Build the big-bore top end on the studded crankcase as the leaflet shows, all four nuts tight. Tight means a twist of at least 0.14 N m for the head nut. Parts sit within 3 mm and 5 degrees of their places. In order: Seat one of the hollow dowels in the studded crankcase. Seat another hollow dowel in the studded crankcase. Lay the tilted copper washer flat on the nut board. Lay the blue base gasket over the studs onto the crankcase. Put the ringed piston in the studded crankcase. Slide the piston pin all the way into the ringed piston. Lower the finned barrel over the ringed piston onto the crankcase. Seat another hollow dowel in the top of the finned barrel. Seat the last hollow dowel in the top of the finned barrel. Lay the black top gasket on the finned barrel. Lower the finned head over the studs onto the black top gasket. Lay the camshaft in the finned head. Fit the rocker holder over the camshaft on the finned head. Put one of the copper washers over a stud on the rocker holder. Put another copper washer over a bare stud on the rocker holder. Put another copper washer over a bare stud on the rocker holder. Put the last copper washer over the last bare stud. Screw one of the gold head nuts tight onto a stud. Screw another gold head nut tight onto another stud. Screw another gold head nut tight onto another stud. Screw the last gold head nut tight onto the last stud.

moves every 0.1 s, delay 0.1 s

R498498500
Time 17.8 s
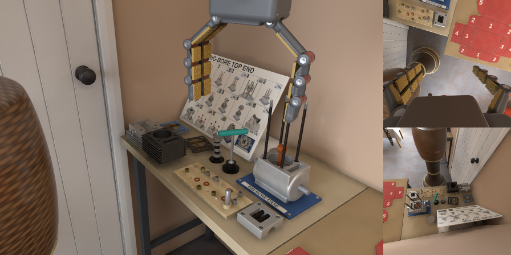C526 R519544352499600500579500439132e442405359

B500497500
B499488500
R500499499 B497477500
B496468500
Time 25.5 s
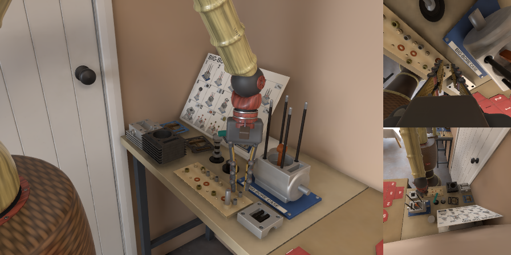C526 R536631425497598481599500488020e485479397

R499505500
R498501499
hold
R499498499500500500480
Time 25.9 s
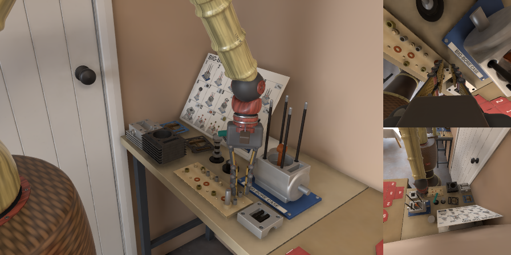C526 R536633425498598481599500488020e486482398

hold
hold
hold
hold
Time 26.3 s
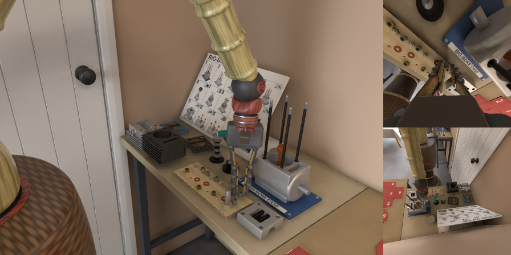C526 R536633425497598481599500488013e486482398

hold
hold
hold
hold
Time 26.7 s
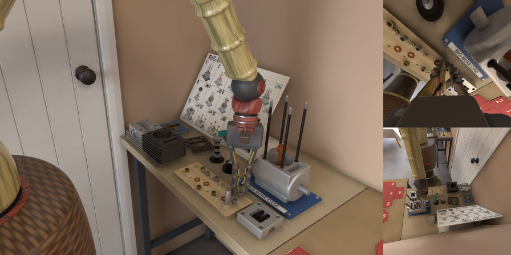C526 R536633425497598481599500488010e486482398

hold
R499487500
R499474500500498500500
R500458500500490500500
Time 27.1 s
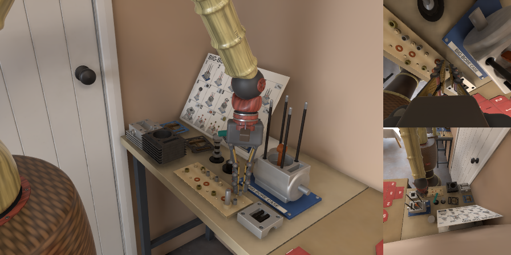C526 R536630425498598481599500488010e486480397

R499448499499482500500
R499441500499477500500
R499441500499475500500
R500443499500475500500
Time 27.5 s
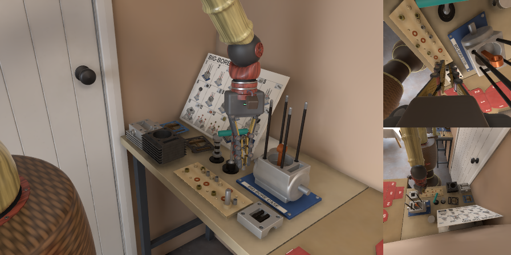C526 R536607425503598481599500516010e477466392

R500445499500476501500
R500442499499475501500
R501438501499473500500
R504436504499472500500
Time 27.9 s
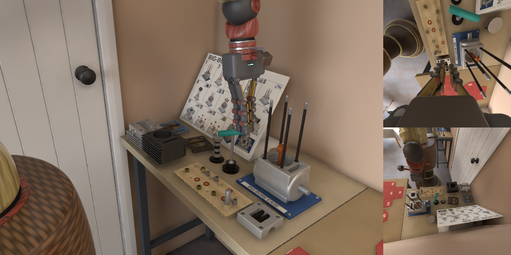C526 R536579425511598485582499557010e463447382

R509441509499472500500
R521461520500474500500
R532483529500476500500
R530501526499482500500
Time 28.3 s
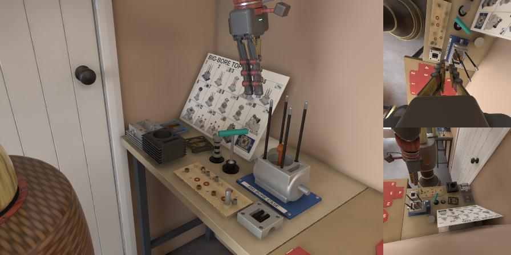C526 R542562431516598489558500582010e460443379

R519507516500489500500
R507504506501495499500
hold
R497498498
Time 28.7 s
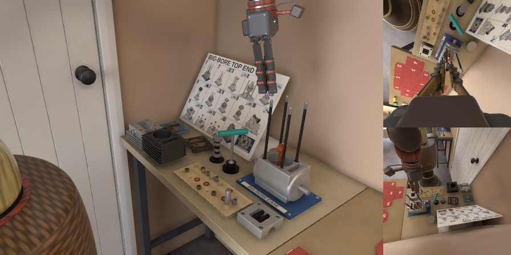C526 R550564438517598491545500589010e465447384

hold
hold
hold
R500499500
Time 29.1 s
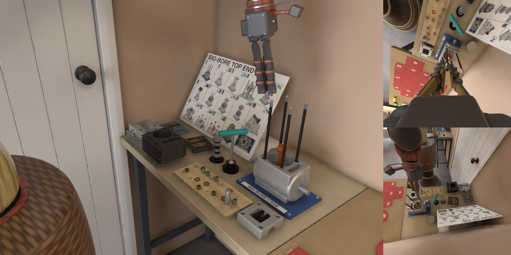C526 R550564438517598491545500589010e466447384

hold
hold
R501502498
R502505497500499501500
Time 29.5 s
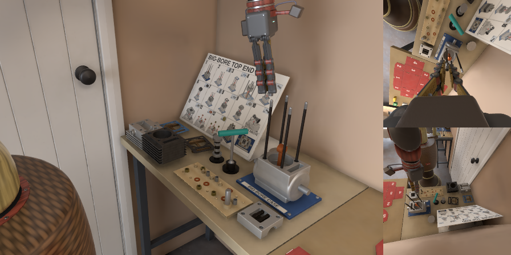C526 R550564438517598491545500589010e466447384

R501505498
R500502499
R499503499
R499505499
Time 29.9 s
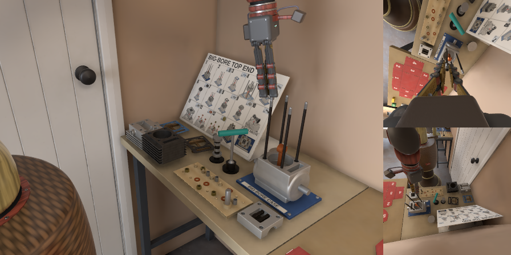C526 R551567438516598491544501590010e467449385

R499504499
hold
hold
hold
hold
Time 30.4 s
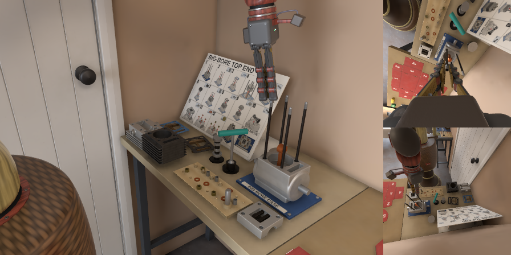C526 R551569437516598491544501590010e468449385

hold
R498497498
hold
hold
R498498499
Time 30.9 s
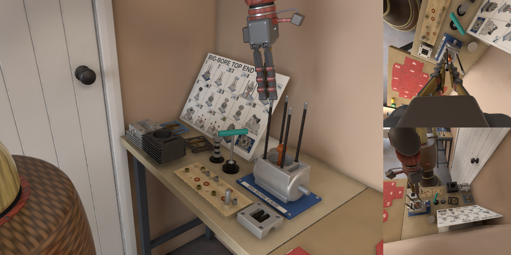C526 R551568437517598491544500590010e467449385

hold
R498499499
R498509499
R498522499
R498536499
R498546499
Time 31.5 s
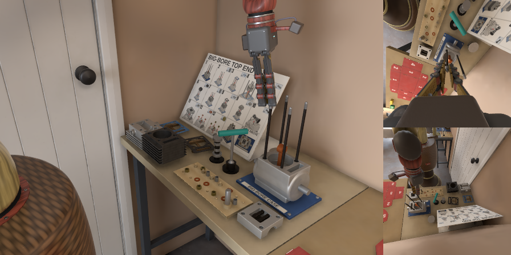C526 R551575437517598492544500590010e469450386

R498551499
R498551499
R498547498
R498542498
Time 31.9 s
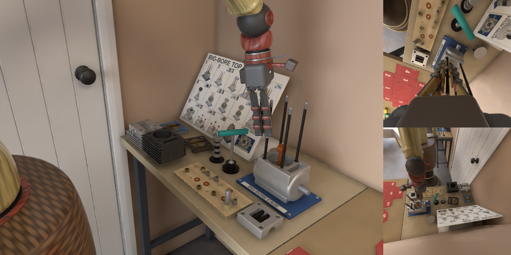C526 R551597437516598491544501590010e475460391

R498532498
R498521498
R498513499
R498510498
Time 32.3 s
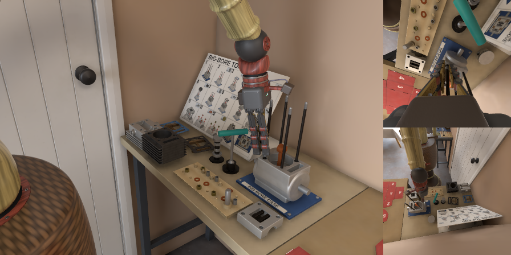C526 R551609437517598491544500590010e479467395

R498506498
R498503498
hold
hold
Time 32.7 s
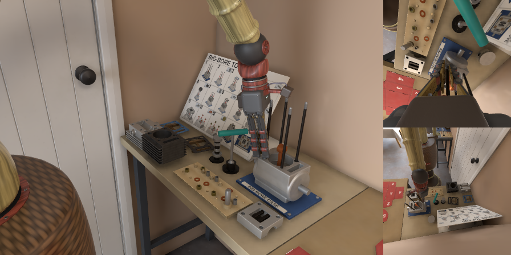C526 R551611437517598492544500590010e480469395

R498500498
R498497498
hold
hold
R499497498
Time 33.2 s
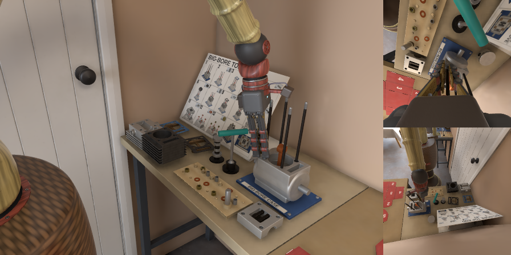C526 R551611437517598492544500590010e480469395

R499497497
R500498498
hold
R499499499
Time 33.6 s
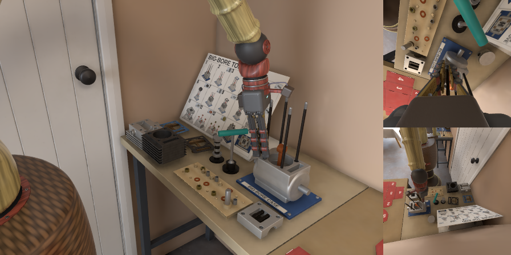C526 R551610437517598492544500590010e480468395

R499499500
R498499500
R497499500
R497499499
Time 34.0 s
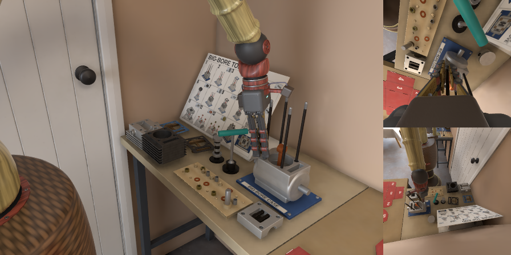C526 R551610437516598491544501590010e480469395

R497499498
R497499497
R498499496
hold
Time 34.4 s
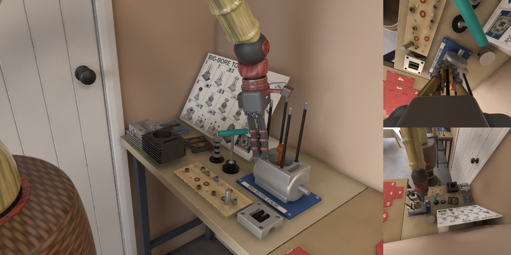C526 R551610437517598492544500590010e480468395

R499499497
R500499498
hold
R499500499
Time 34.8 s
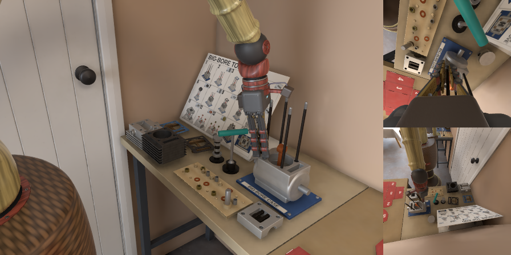C526 R551610437517598492544500590010e480469395

R498501499
R498502498
R498502498
R498503498
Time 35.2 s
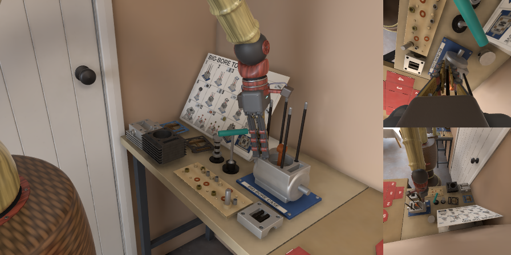C526 R551611437517598492544500590010e480469395

hold
hold
R498500498
R498497498
hold
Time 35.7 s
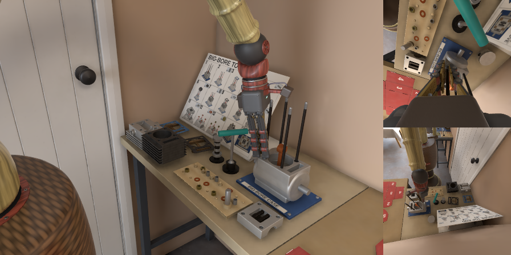C526 R551611437517598491544500590010e480469395

R498496498
R498497499
R497497500
R497498499
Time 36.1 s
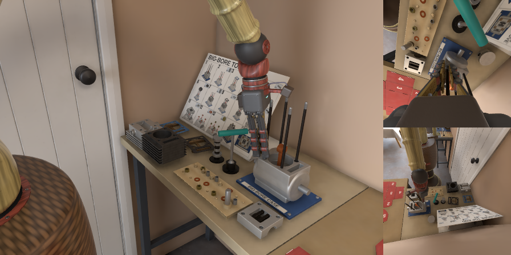C526 R551610437517598491544500590010e480468395

hold
R497499497
hold
R498499497
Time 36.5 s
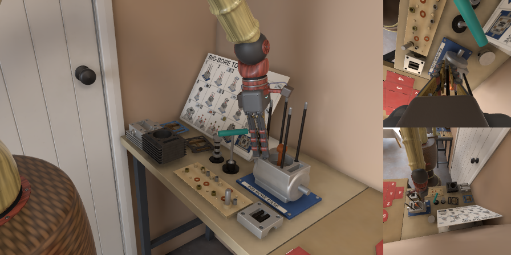C526 R551610437517598492544500590010e480468395

R499499497
R500499497
R500499498
R499499499
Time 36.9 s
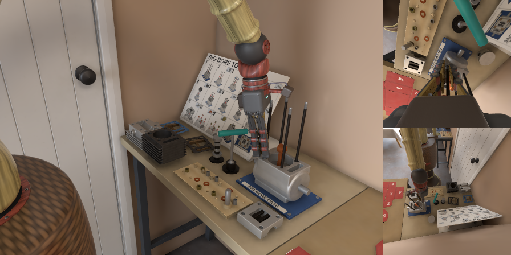C526 R551610437517598492544500590010e480468395

R499499500
R498499500
R497499500
R497499499
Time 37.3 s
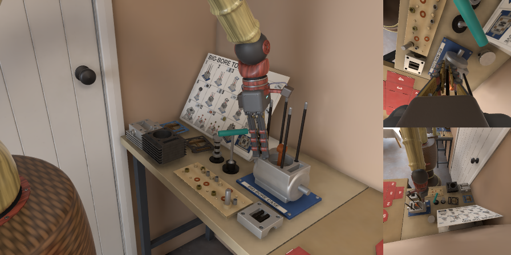C526 R551611437517598491544500590010e480469395

R497499498
R498500498
hold
R499501498
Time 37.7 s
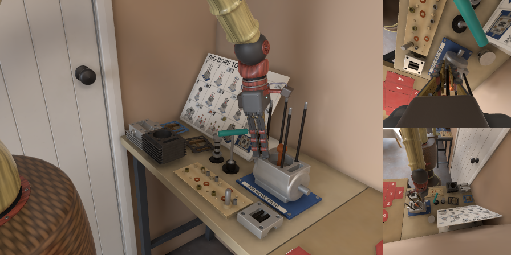C526 R551611437517598492544500590010e480469395

R498502498
R498503498
hold
hold
R498498498
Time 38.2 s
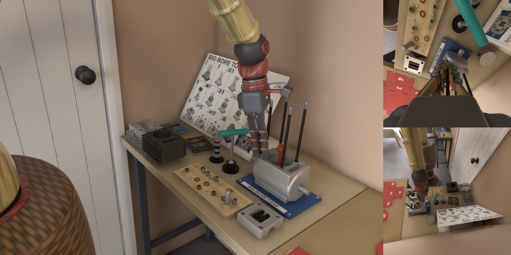C526 R551611437517598491544500590010e480469395

R498494498
R498493498
R497494497
hold
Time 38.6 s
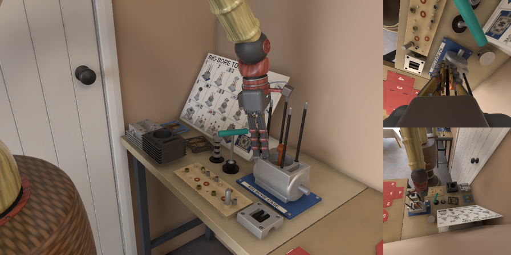C526 R551610437517598491544500590010e480468395

hold
R497501498
R497503498
R497505498
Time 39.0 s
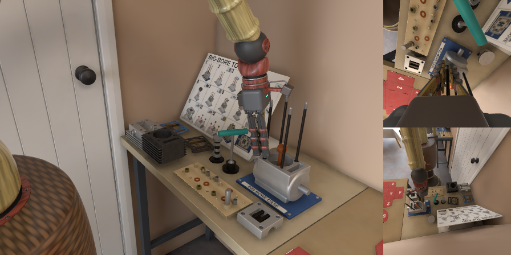C526 R551610437517598492544500590010e480468395

R497505498
hold
hold
R498499498
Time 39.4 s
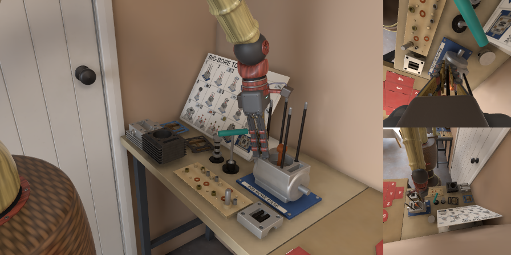C526 R551611437517598492544500590010e480469395

R498497498
hold
R498496498
R498497499
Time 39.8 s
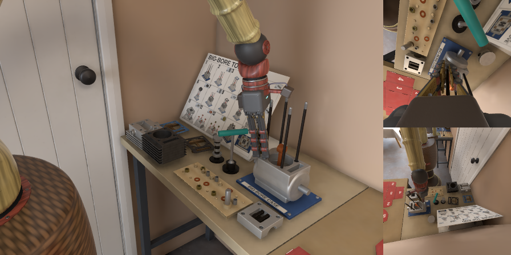C526 R551611437517598492544500590010e480468395

R498498500
hold
R497499499
R497499498
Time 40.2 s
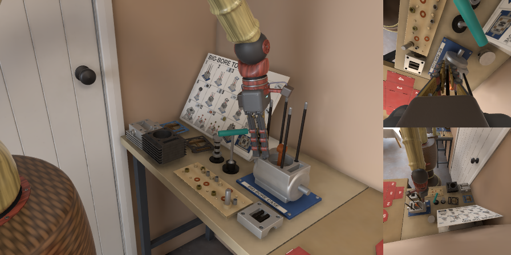C526 R551610437517598491544500590010e480469395

R497499497
R498499497
R499499496
R499499497
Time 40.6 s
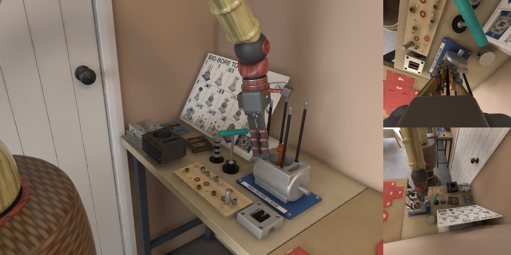C526 R551610437517598492544500590010e480468395

R500499498
R500500499
hold
R499499500
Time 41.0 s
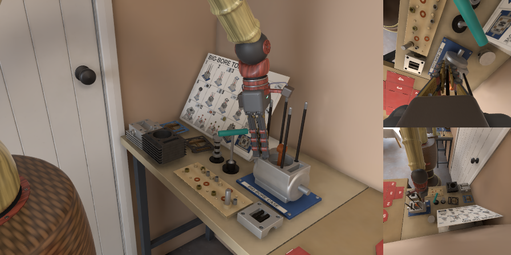C526 R551611437516598491544500590010e480469395

R498499500
R497499500
R497499499
R498499498
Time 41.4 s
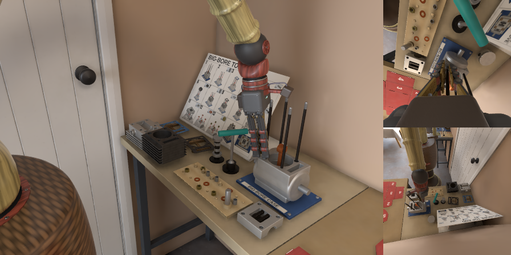C526 R551611437517598491544500590010e480469395

R498500498
R499501498
R498502498
R498502498
hold
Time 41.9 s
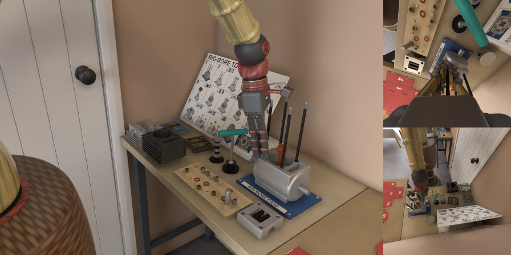C526 R551611437517598492544500590010e480469395

hold
R498499498
R498497498
hold
R498496498
R498497497
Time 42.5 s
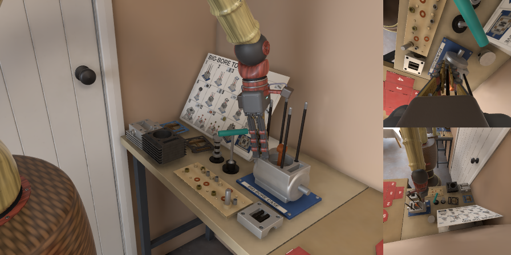C526 R551611437517598492544500590010e480469395

hold
R499497497
R500497497
R500497498
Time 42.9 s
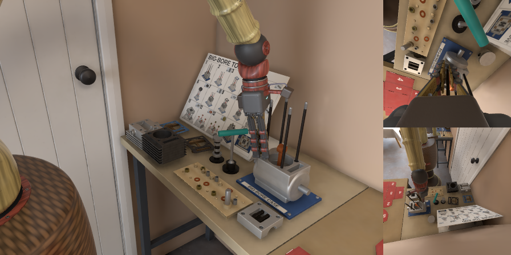C526 R551611437517598492544500590010e480469395

R500497499
R499498500
R498498500
hold
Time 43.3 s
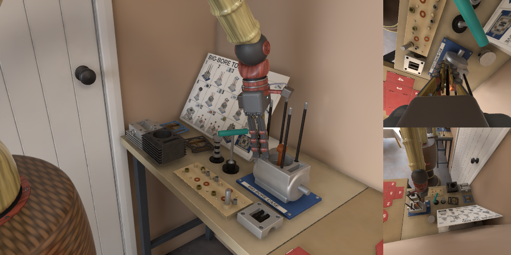C526 R551611437517598491544500590010e480469395

R497498499
R497498498
R497498497
R498498497
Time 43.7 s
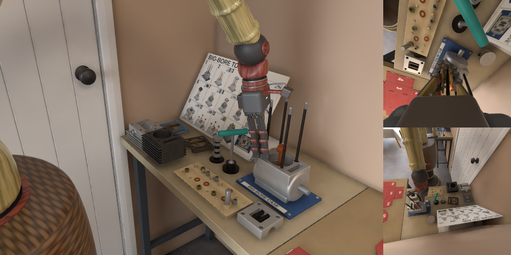C526 R551611437517598492544500590010e480469395

R498498496
R499499497
R500499497
R499499498
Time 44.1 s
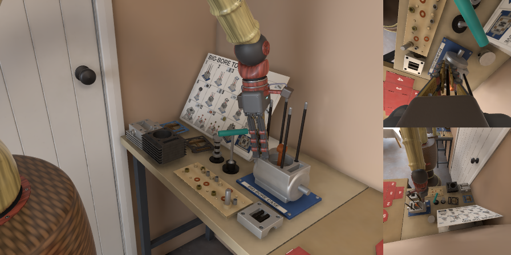C526 R551611437517598492544500590010e480469395

R498500498
R498501498
hold
hold
R498497498
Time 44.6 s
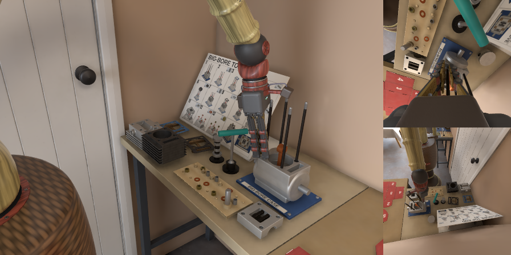C526 R551611437517598492544500590010e480469395

R498494498
R498493497
hold
hold
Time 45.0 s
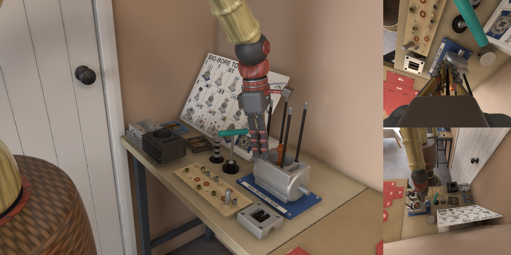C526 R551611437516598492544500590010e480468395

R497498497
R497501497
R497503497
R497504497
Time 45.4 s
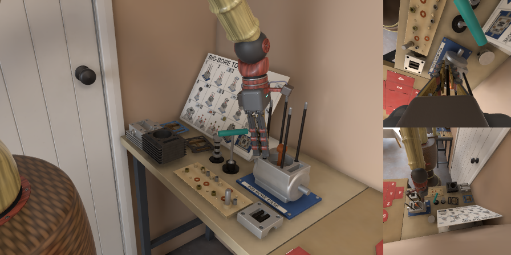C526 R551610437517598492544500590010e480468395

R498504497
R498503497
hold
hold
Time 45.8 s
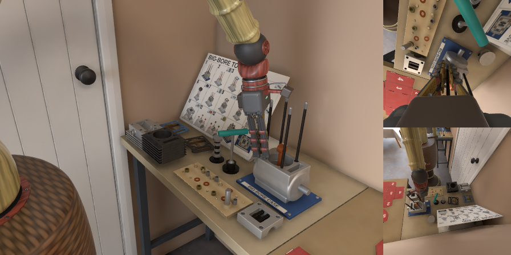C526 R551611437517598492544500590010e480469395

R498499498
R498497498
hold
R498497498
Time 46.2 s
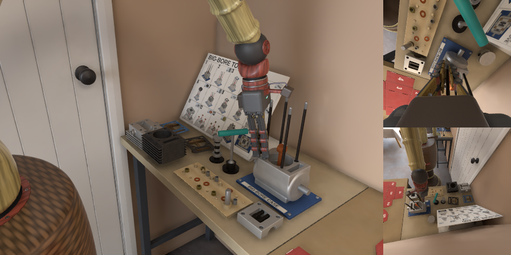C526 R551610437517598492544500590010e480469395

hold
R498498497
hold
R499498497
R500499498
R500499499
hold
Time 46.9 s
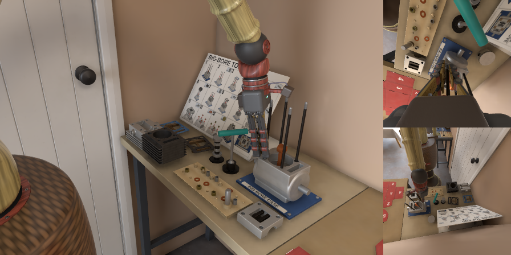C526 R551610437516598492544500590010e480469395

R499499500
R498499500
R497499500
R497498499
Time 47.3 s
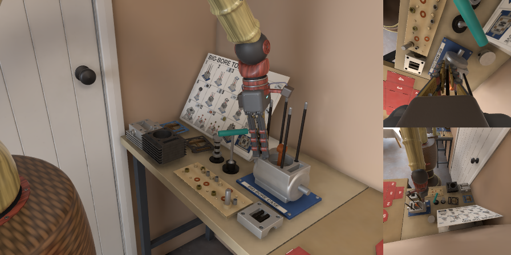C526 R551611437517598491544501590010e480469395

R497499498
R497499497
R498499496
R499499497
